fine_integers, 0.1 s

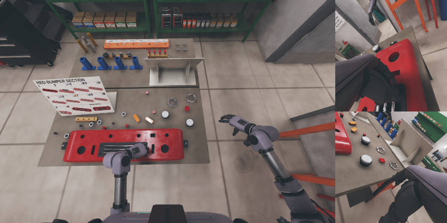R 390 -391 142, 3 1 -100, 82 57 3, 96, tips 15 -12 123, 26 105 124, 5 106 125, -16 106 122, -40 102 103. L 232 154 87, 1 -2 -100, -44 90 -2, 10, tips 15 -34 124, 21 -59 125, 5 -58 125, -11 -40 66, -27 -37 60. Base. Head 0 69. Camera 216 0 875, 36 0 -93, 0 -100 0
39044,-39090,14217,14443,27698,362,9600,1504,-1201,12308,2592,10545,12443,500,10622,12529,-1610,10621,12173,-3973,10204,10318,23232,15414,8739,-7040,30541,-347,957,1549,-3382,12425,2149,-5890,12521,500,-5787,12547,-1133,-4023,6564,-2698,-3731,5963,0,0,0,-14,12007

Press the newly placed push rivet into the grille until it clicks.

39041,-39074,14210,14444,27698,364,9600,1500,-1194,12310,2591,10539,12445,500,10616,12531,-1610,10615,12175,-3972,10200,10320,23235,15429,8282,-7044,30540,-351,518,1452,-3654,12418,2148,-5622,12512,500,-5421,12538,-1139,-4023,6578,-2698,-3830,5964,1,14,-1,-18,12006
